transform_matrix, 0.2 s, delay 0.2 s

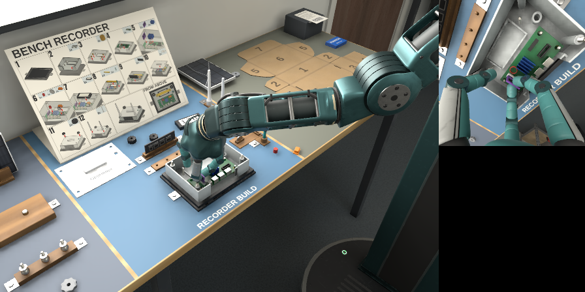R 423 -422 850, 1 -16 -99, -4 99 -16, 22, tips 0 -40 152, 9 5 152, -7 4 152. Base. Camera 846 68 1486, -54 -54 -65, -71 70 1
matrix: -0.999 -0.041 0.007 0.423 -0.042 0.987 -0.158 -0.422 0.000 -0.158 -0.987 0.850; gripper: 0.022; thumb: 0.000 -0.040 0.152; index: 0.009 0.005 0.152; middle: -0.007 0.004 0.152
base: 0.000 0.000 0.000

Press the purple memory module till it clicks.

matrix: -0.999 -0.041 0.007 0.423 -0.041 0.989 -0.140 -0.420 -0.002 -0.140 -0.990 0.850; gripper: 0.008; index: 0.005 0.003 0.151; middle: -0.002 0.001 0.150
